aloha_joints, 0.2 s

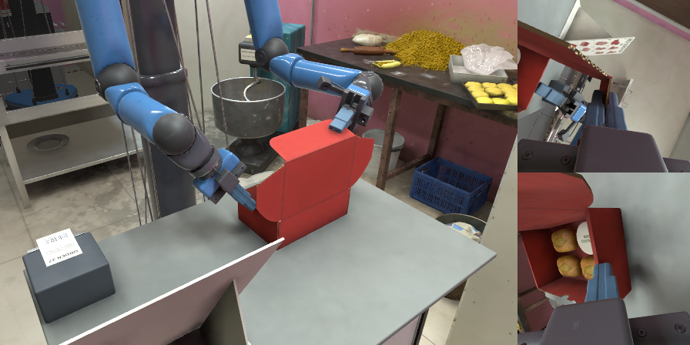R joints 2 8 87 36 -84 0, 532 -102 114, 21 58 -79, 3 -81 -59, 0. L joints 10 9 84 82 -74 19, 580 85 249, 43 -90 -11, 26 0 96, 6. Torso joints 845. Base. Camera 1125 -506 604, -70 51 -50, 59 81 0
[0.168, 0.158, 1.458, 1.439, -1.299, 0.323, 0.06, 0.039, 0.143, 1.525, 0.632, -1.466, -0.005, 0.00, 0.845, 0.000, 0.000, 0.000]

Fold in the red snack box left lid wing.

[0.170, 0.159, 1.353, 1.581, -1.280, -0.038, 0.00, 0.033, 0.145, 1.508, 0.616, -1.456, -0.007, 0.00, 0.844, 0.000, 0.000, 0.000]
